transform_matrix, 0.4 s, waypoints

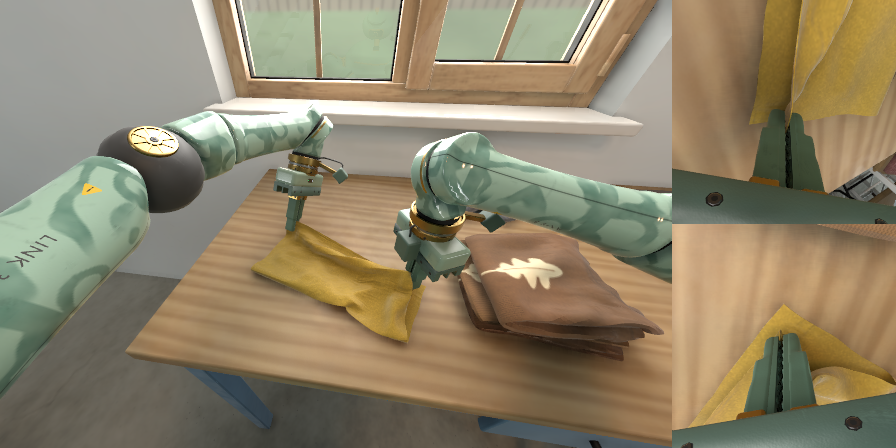R 529 -86 805, -2 1 -100, -90 -44 2, 2. L 639 168 808, -45 16 -88, -82 32 48, 2. Base. Head 9 40. Camera 272 12 1137, 76 11 -65, 15 -99 0
right matrix: 0.436 -0.900 -0.021 0.529 -0.900 -0.436 0.005 -0.086 -0.014 0.017 -1.000 0.805; gripper: 0.002
left matrix: -0.359 -0.816 -0.454 0.639 -0.933 0.320 0.162 0.168 0.013 0.482 -0.876 0.808; gripper: 0.002
base: 0.000 0.000 0.000
head: 0.150 0.701

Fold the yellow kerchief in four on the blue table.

right matrix: 0.418 -0.908 -0.001 0.526 -0.908 -0.418 0.002 -0.087 -0.002 0.001 -1.000 0.798; gripper: 0.000
left matrix: -0.372 -0.791 -0.485 0.640 -0.928 0.324 0.184 0.165 0.011 0.519 -0.855 0.804; gripper: 0.000
